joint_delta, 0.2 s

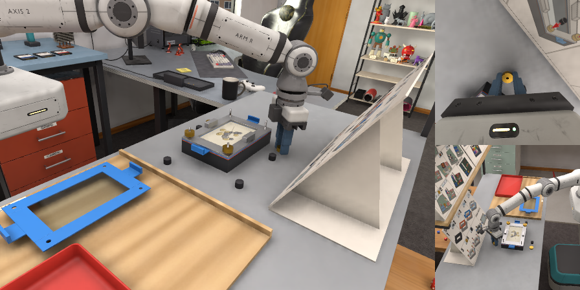R joints -34 79 29 0 72 -10, 693 427 15, 0 0 -100, 69 -72 0, 22. Torso joints 569. Base. Camera 881 -238 369, -44 77 -47, 85 52 6

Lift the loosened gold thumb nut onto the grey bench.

R500499502500498499515 B500500500
